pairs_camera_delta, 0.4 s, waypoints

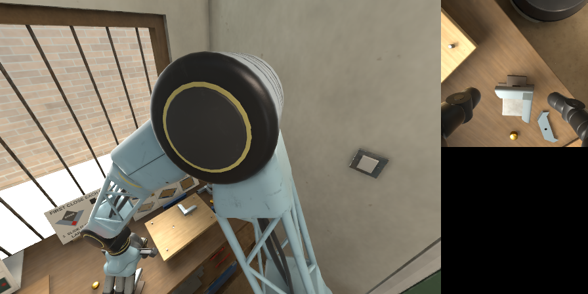R -292 436 592, 1 83 55, -7 55 -83, 89, tips 0 -57 176, 30 123 158, 0 55 178, -30 125 157. Base. Head -12 33. Camera 840, 0 -83 -55

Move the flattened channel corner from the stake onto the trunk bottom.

position x=-21 y=+57 z=+39 rotation rx=+0.1 ry=+0.3 rz=+0.4 grip=+1 thumb thumb_x=+0 thumb_y=+0 thumb_z=-1 index index_x=+0 index_y=+2 index_z=-1 middle middle_x=+0 middle_y=+0 middle_z=+0 ring ring_x=+0 ring_y=+0 ring_z=+0 | base forward=+0 left=+0 turn_left=+0.0
